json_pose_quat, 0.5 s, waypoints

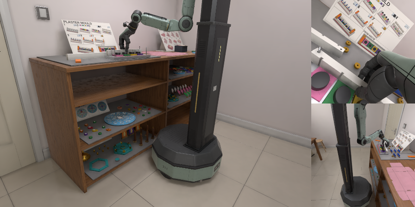R 476 251 949, 1 0 -100, 100 -5 1, 16, tips 20 38 149, 30 73 150, 8 73 150, -14 52 67. Base. Camera -679 1173 1045, 62 -70 -35, -74 -67 2
{"arm": {"position": [0.476, 0.251, 0.949], "rotation": [0.005, 0.726, 0.688, 0.005], "gripper": 0.016, "thumb": [0.020, 0.038, 0.149], "index": [0.030, 0.073, 0.150], "middle": [0.008, 0.073, 0.150], "ring": [-0.014, 0.052, 0.067]}, "base": [0.000, 0.000, 0.000]}

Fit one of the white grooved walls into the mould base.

{"arm": {"position": [0.476, 0.251, 0.948], "rotation": [0.005, 0.726, 0.688, 0.006], "gripper": 0.019, "thumb": [0.019, 0.037, 0.149], "index": [0.031, 0.075, 0.150], "middle": [0.008, 0.075, 0.150], "ring": [-0.014, 0.051, 0.068]}}
